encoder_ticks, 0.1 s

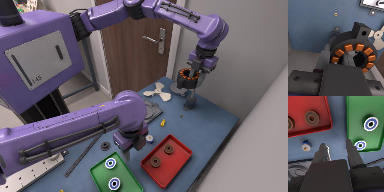R joints 100 29 74 93 70 93 -124, 521 -86 76, 1 0 -100, -38 -93 -1, 46. L joints 114 26 54 56 -27 -101 -59, 645 253 172, -1 0 -100, -93 37 1, 28. Torso joints 715. Base. Camera 646 -289 544, -29 67 -68, 91 41 1
3186,2379,2886,3101,2847,3106,634,46,3347,2341,2665,2686,1740,903,1373,28,715,0,0,2048

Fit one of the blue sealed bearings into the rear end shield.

3194,2527,2853,3300,2808,3077,700,46,3351,2337,2664,2682,1751,885,1382,0,716,0,0,2048
